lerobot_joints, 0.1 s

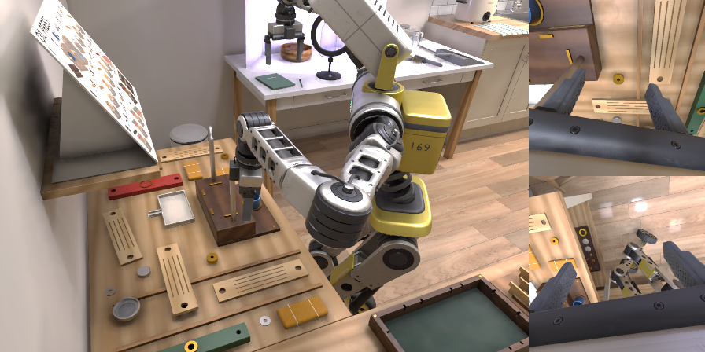R joints 151 66 -124 103 -63 108 -93, 360 -350 1132, 0 0 -100, -79 -61 0, 110. L joints 124 78 -114 133 -82 88 71, 327 286 977, 10 -3 -99, -29 96 -5, 76. Torso joints 377. Base. Camera 134 975 1539, 18 -81 -56, -97 -22 2
{"right_j1.pos": 151.1, "right_j2.pos": 66.0, "right_j3.pos": -124.0, "right_j4.pos": 103.1, "right_j5.pos": -62.8, "right_j6.pos": 107.8, "right_j7.pos": -93.4, "right_grip.pos": 100, "left_j1.pos": 124.4, "left_j2.pos": 78.5, "left_j3.pos": -114.2, "left_j4.pos": 133.1, "left_j5.pos": -82.5, "left_j6.pos": 87.9, "left_j7.pos": 70.5, "left_grip.pos": 69, "t1.pos": 376.9, "forward.pos": 0.0, "left.pos": 0.0, "turn_left.pos": 0.0}

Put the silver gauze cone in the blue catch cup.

{"right_j1.pos": 151.1, "right_j2.pos": 66.0, "right_j3.pos": -124.0, "right_j4.pos": 103.1, "right_j5.pos": -62.9, "right_j6.pos": 107.8, "right_j7.pos": -93.4, "right_grip.pos": 100, "left_j1.pos": 122.5, "left_j2.pos": 84.3, "left_j3.pos": -114.6, "left_j4.pos": 129.8, "left_j5.pos": -86.9, "left_j6.pos": 88.2, "left_j7.pos": 58.0, "left_grip.pos": 69, "t1.pos": 376.9, "forward.pos": 0.1, "left.pos": 0.0, "turn_left.pos": 0.0}
